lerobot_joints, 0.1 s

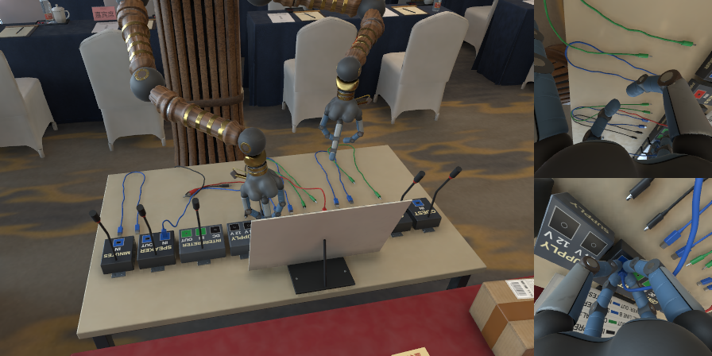R joints -1 64 -79 51 64 -71 -37, 802 142 67, 10 15 -98, 2 99 15, 9, tips 0 -15 178, 13 0 178, -1 13 177, -12 -1 177. L joints 82 83 -108 116 75 -77 -83, 530 469 158, 0 0 -100, 50 87 0, 23, tips 0 21 163, 146 0 158, 0 -21 163, -146 0 158. Torso joints 384. Base. Camera 1773 -47 965, -79 15 -60, 19 98 0
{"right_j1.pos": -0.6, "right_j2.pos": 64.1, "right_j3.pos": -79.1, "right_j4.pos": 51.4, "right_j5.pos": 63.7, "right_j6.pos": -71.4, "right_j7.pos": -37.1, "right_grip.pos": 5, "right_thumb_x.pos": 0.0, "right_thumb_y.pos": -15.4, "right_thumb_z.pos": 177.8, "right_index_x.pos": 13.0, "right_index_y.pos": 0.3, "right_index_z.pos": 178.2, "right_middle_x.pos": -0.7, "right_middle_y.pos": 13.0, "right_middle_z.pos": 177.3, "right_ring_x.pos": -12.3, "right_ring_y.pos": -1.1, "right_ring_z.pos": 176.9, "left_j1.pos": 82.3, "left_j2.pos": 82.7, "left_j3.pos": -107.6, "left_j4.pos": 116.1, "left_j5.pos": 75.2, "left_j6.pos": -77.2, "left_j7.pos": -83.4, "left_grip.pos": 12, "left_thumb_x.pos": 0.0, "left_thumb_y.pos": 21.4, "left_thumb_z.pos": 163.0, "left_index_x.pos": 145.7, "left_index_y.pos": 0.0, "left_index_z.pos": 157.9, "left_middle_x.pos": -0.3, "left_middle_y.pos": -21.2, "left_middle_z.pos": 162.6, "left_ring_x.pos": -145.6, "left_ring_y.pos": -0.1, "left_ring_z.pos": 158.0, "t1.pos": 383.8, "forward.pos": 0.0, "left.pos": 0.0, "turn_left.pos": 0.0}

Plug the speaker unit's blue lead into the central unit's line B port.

{"right_j1.pos": -0.9, "right_j2.pos": 64.0, "right_j3.pos": -79.0, "right_j4.pos": 50.6, "right_j5.pos": 63.7, "right_j6.pos": -70.9, "right_j7.pos": -37.3, "right_grip.pos": 10, "right_thumb_x.pos": 0.0, "right_thumb_y.pos": -22.0, "right_thumb_z.pos": 178.3, "right_index_x.pos": 21.6, "right_index_y.pos": 0.3, "right_index_z.pos": 178.6, "right_middle_x.pos": 0.3, "right_middle_y.pos": 21.6, "right_middle_z.pos": 178.7, "right_ring_x.pos": -21.8, "right_ring_y.pos": -0.1, "right_ring_z.pos": 178.4, "left_j1.pos": 82.4, "left_j2.pos": 82.7, "left_j3.pos": -107.6, "left_j4.pos": 116.1, "left_j5.pos": 75.2, "left_j6.pos": -77.2, "left_j7.pos": -83.4, "left_grip.pos": 12, "left_thumb_x.pos": 0.0, "left_thumb_y.pos": 21.7, "left_thumb_z.pos": 162.7, "left_index_x.pos": 145.7, "left_index_y.pos": 0.0, "left_index_z.pos": 158.1, "left_middle_x.pos": -0.3, "left_middle_y.pos": -21.3, "left_middle_z.pos": 162.5, "left_ring_x.pos": -145.1, "left_ring_y.pos": -0.1, "left_ring_z.pos": 158.4, "t1.pos": 383.8, "forward.pos": 0.0, "left.pos": -0.1, "turn_left.pos": 0.0}
